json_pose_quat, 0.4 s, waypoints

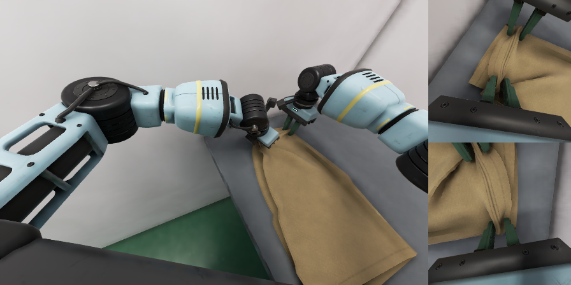R 674 -227 838, 0 0 -100, 83 56 0, 21. L 596 -122 841, 38 -39 -84, -72 -70 0, 17. Base. Head 8 48. Camera 215 11 1231, 66 9 -74, 14 -99 0
{"right": {"position": [0.674, -0.227, 0.838], "rotation": [0.003, 0.470, 0.882, -0.001], "gripper": 0.021}, "left": {"position": [0.596, -0.122, 0.841], "rotation": [0.110, 0.883, -0.373, 0.262], "gripper": 0.017}, "base": [0.000, 0.000, 0.000], "head": [0.141, 0.838]}

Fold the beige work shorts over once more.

{"right": {"position": [0.674, -0.228, 0.832], "rotation": [0.001, 0.471, 0.882, -0.003], "gripper": 0.020}, "left": {"position": [0.597, -0.121, 0.836], "rotation": [0.106, 0.883, -0.375, 0.261], "gripper": 0.012}, "head": [0.142, 0.837]}
